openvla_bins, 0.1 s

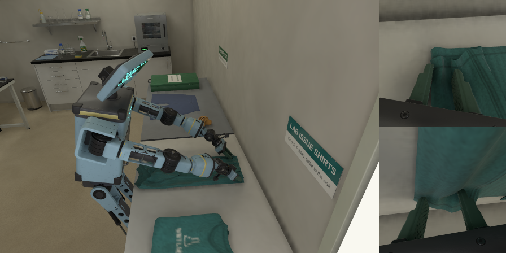R 294 311 1489, 64 44 63, -47 -43 77, 43. L 282 205 1676, 69 70 16, -29 47 -83, 28. Base. Camera 1042, -3 -87 -50

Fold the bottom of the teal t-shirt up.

127 128 129 128 128 128 79 128 128 127 128 127 128 53 128 128 128
